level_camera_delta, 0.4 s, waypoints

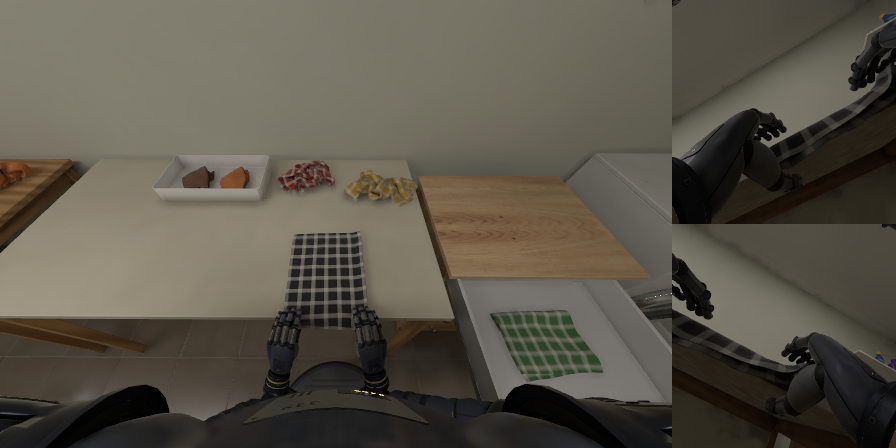R 60 676 184, -22 9 97, -2 -100 8, 70, tips 15 4 124, 21 90 125, 3 90 125, -13 90 122, -27 92 108. L -110 683 183, 22 9 97, -2 100 -9, 71, tips 15 -4 124, 21 -90 125, 4 -90 125, -13 -91 121, -28 -93 108. Base. Head 0 52. Camera 1469, 0 79 62, 100 0 0

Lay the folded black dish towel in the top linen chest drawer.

R500498500500501501497t500504500i500497500m500499500r500499500l500498500 L500496499500500500497t500496500i500503500m500501500r500503500l500503501 B500500500 E500500
